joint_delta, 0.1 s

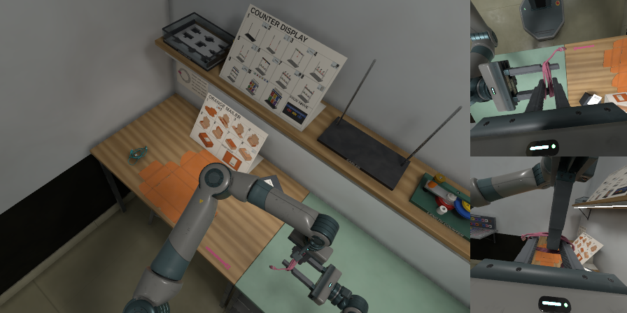R joints 34 11 -9 119 95 -76 152, 521 18 1242, 0 100 0, 100 0 0, 52. L joints 114 16 -88 98 113 -95 83, 529 -2 1253, 0 0 -100, 0 100 0, 22. Torso joints 790. Base. Camera 68 47 2308, 49 30 -82, 64 -76 11

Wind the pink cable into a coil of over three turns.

R500500499500499500500501 L480543525534492549500497 B500500500
